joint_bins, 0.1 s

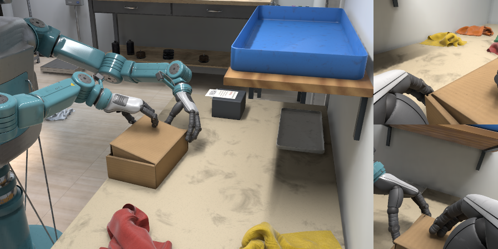R joints 92 18 -93 103 24 -65 113, 577 67 106, 25 48 -84, 97 -8 24, 47, tips 15 15 125, 21 74 125, 5 80 125. L joints 70 21 -38 53 82 -66 -1, 664 121 56, -25 -57 -78, -92 39 1, 83, tips 15 3 124, 21 -96 125, 4 -96 125. Torso joints 230. Base. Camera 1023 -940 621, -27 86 -43, 96 29 -1

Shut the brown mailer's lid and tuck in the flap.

129 127 130 119 148 133 120 91 128 128 128 128 128 128 128 128 128 128 128 128 129 128 128 129 220 128 128 128 128 128 128 128 128 128 128 128 128 128
